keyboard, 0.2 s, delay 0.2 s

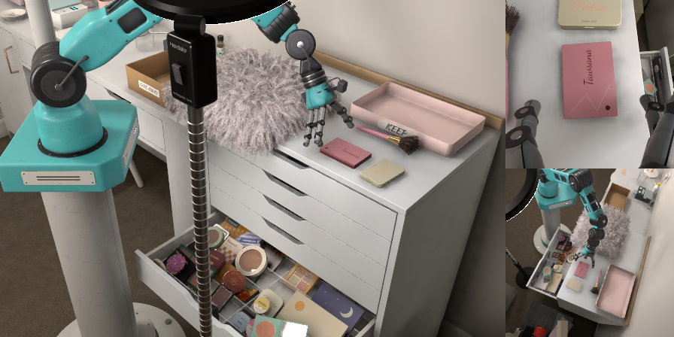R 203 693 1132, 39 84 -39, -71 0 -71, 106, tips 0 -61 122, 19 85 110, 0 60 123, -19 84 110. Camera 1193, 0 58 82, 100 0 0

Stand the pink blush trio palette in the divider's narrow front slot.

> w1 x1
